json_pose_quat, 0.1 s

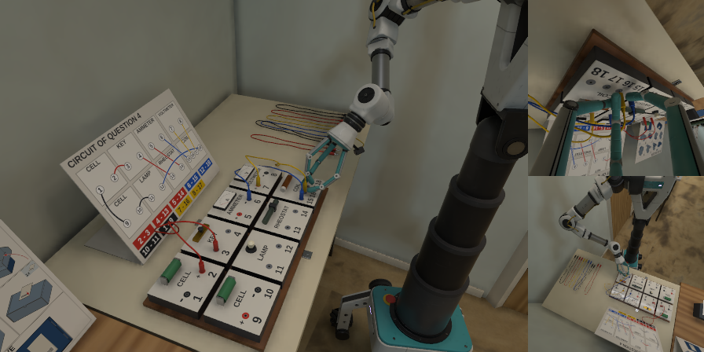R 423 -75 68, 57 41 -71, -4 88 48, 18, tips 0 -2 198, 21 13 199, 18 -10 178. Base. Camera 444 753 711, 9 -79 -60, -99 -12 0
{"arm": {"position": [0.423, -0.075, 0.068], "rotation": [0.295, 0.056, 0.923, 0.242], "gripper": 0.018, "thumb": [0.000, -0.002, 0.198], "index": [0.021, 0.013, 0.199], "middle": [0.018, -0.010, 0.178]}, "base": [0.000, 0.000, 0.000]}

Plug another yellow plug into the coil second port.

{"arm": {"position": [0.425, -0.076, 0.071], "rotation": [0.284, 0.063, 0.923, 0.253], "thumb": [0.000, -0.001, 0.198], "index": [0.021, 0.012, 0.199]}}
